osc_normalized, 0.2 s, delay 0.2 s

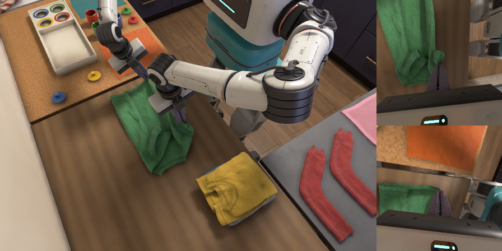R 387 -140 51, -34 0 -94, -94 0 34, 3. L 388 131 100, -16 0 -99, -99 -3 16, 4. Base. Camera 602 531 808, -27 -44 -86, -85 53 -1

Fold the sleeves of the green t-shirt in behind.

[0.028, 0.000, -0.012, -0.007, 0.079, 0.000, 0.99, 0.099, 0.000, -0.022, -0.031, 0.048, -0.156, 1.00, 0.000, 0.000, 0.000]
